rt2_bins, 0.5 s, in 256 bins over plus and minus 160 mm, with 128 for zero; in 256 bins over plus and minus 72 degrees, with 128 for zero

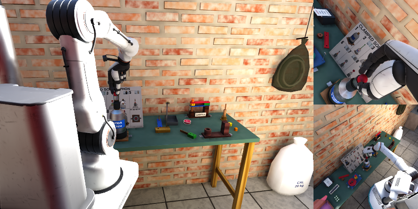R 503 150 306, 1 4 -100, 67 75 4, 22, tips 21 43 177, 34 85 179, 9 87 178, -15 61 79, -31 60 72. Base. Camera -416 -344 586, 91 24 -33, 26 -97 1

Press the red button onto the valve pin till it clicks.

0 141 139 146 128 128 128 184 128 123 128 128 137 128 128 135 128 128 126 137 128 126 134 128 128 128
